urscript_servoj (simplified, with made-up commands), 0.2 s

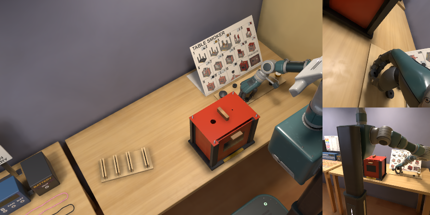R joints 49 54 -75 80 107 -48 -70, 511 -210 28, 0 1 -100, 25 97 1, 15, tips 15 32 123, 24 64 125, 5 61 124, -10 40 62, -21 39 56. Torso joints 786. Base. Camera -213 666 1477, 53 -26 -81, -54 -84 -9
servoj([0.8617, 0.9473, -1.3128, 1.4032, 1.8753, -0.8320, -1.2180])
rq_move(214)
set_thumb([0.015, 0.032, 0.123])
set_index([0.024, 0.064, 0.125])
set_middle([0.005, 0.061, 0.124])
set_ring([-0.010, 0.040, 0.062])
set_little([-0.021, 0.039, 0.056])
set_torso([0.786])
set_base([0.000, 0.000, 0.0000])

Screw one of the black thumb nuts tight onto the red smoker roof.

servoj([0.8970, 0.9850, -1.3022, 1.4688, 1.8582, -0.8623, -1.1578])
rq_move(254)
set_thumb([0.018, 0.057, 0.113])
set_index([0.021, 0.047, 0.119])
set_middle([0.005, 0.050, 0.120])
set_ring([-0.010, 0.040, 0.059])
set_little([-0.021, 0.039, 0.054])
set_base([0.000, 0.000, 0.0001])
